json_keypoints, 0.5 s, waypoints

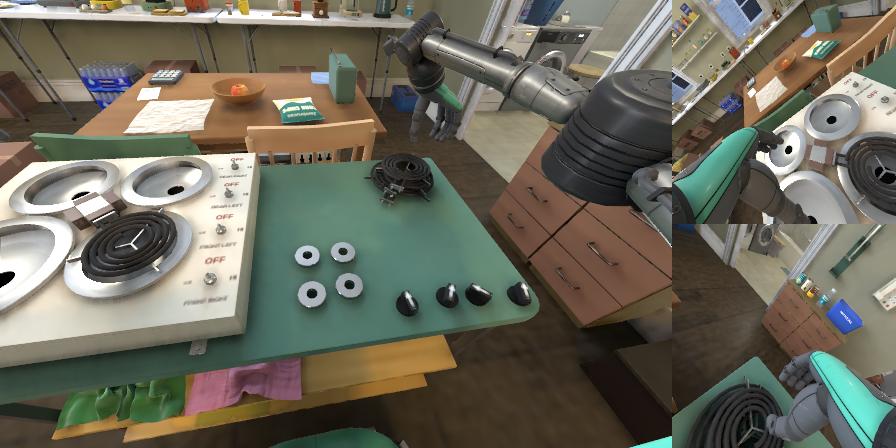R 714 -341 918, -1 1 -100, 27 -96 -1, 50, tips 15 14 125, 21 79 126, 4 79 125, -12 80 122, -27 81 109. L 517 379 1024, 0 0 -100, -100 0 0, 96, tips 15 12 123, 21 -106 124, 4 -106 125, -13 -107 122, -28 -104 102. Base. Head -10 33. Camera 192 -16 1195, 67 -14 -73, -17 -99 4
{"right": {"points": [715.9, -341.5, 1037.8, 704.8, -307.0, 918.1, 723.8, -374.4, 917.4], "thumb": [14.8, 14.1, 124.5], "index": [21.1, 78.8, 125.6], "middle": [3.8, 79.4, 125.5], "ring": [-12.2, 79.7, 121.5], "little": [-27.3, 81.5, 109.3]}, "left": {"points": [517.2, 379.0, 1144.2, 458.8, 379.2, 1024.4, 574.8, 379.1, 1024.0], "thumb": [15.0, 12.0, 123.1], "index": [21.1, -105.7, 124.2], "middle": [4.0, -106.2, 125.3], "ring": [-12.5, -106.9, 121.5], "little": [-28.1, -104.4, 102.2]}, "base": [0.0, 0.0, 0.000], "head": [-0.173, 0.576]}

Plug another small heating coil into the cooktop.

{"right": {"points": [707.2, -348.1, 966.7, 697.5, -313.8, 846.9, 715.6, -381.5, 846.5], "thumb": [14.8, 13.6, 124.5], "index": [21.1, 79.0, 125.1], "middle": [4.1, 79.2, 125.5], "ring": [-12.2, 79.9, 121.6], "little": [-27.2, 81.5, 109.3]}, "left": {"points": [517.2, 379.8, 1143.9, 458.8, 379.8, 1024.1, 574.8, 379.8, 1023.7]}, "base": [0.0, -0.1, 0.000]}
